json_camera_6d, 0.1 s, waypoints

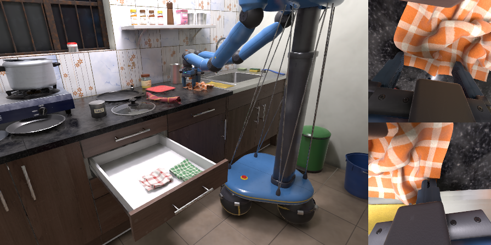R 113 -325 1781, 2 94 33, -73 -22 65, 2. L 38 -286 1687, 7 92 40, 69 24 -68, 94. Base. Camera 1182, -4 -93 -37
{"right": {"position": [0.113, -0.325, 1.781], "rotation": [-0.686, 0.253, -0.682, -0.728, -0.219, 0.650], "gripper": 0.002}, "left": {"position": [0.038, -0.286, 1.687], "rotation": [0.718, -0.320, 0.618, 0.693, 0.244, -0.679], "gripper": 0.094}, "base": [0.000, 0.000, 0.000]}

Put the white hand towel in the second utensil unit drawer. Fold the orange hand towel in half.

{"right": {"position": [0.114, -0.326, 1.781], "rotation": [-0.686, 0.253, -0.682, -0.728, -0.219, 0.650], "gripper": 0.005}, "left": {"position": [0.037, -0.295, 1.683], "rotation": [0.723, -0.326, 0.609, 0.687, 0.242, -0.685], "gripper": 0.094}, "base": [0.000, 0.000, 0.000]}
